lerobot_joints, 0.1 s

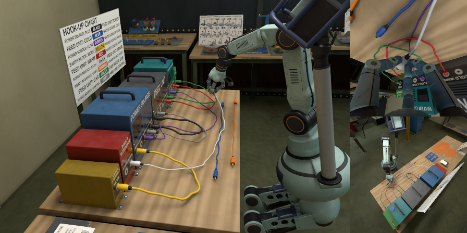R joints 36 -6 113 12 40 -66, 393 -258 117, 33 -23 -92, 88 44 20, 7, tips 0 -24 145, 4 2 147, -5 2 147. Torso joints 82. Base. Camera 279 1212 719, 19 -87 -46, -98 -19 -5
{"j1.pos": 36.3, "j2.pos": -6.0, "j3.pos": 112.6, "j4.pos": 11.6, "j5.pos": 39.8, "j6.pos": -65.7, "grip.pos": 5, "thumb_x.pos": 0.0, "thumb_y.pos": -23.9, "thumb_z.pos": 144.8, "index_x.pos": 3.9, "index_y.pos": 2.3, "index_z.pos": 146.5, "middle_x.pos": -5.5, "middle_y.pos": 2.1, "middle_z.pos": 147.1, "t1.pos": 81.8, "forward.pos": 0.0, "left.pos": 0.0, "turn_left.pos": 0.0}

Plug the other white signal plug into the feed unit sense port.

{"j1.pos": 33.1, "j2.pos": -5.8, "j3.pos": 110.5, "j4.pos": 13.7, "j5.pos": 41.2, "j6.pos": -73.4, "grip.pos": 22, "thumb_x.pos": 0.0, "thumb_y.pos": 1.8, "thumb_z.pos": 131.4, "index_x.pos": -29.9, "index_y.pos": -17.1, "index_z.pos": 112.9, "middle_x.pos": 30.4, "middle_y.pos": -17.0, "middle_z.pos": 112.1, "t1.pos": 81.8, "forward.pos": 0.1, "left.pos": 0.0, "turn_left.pos": 0.0}
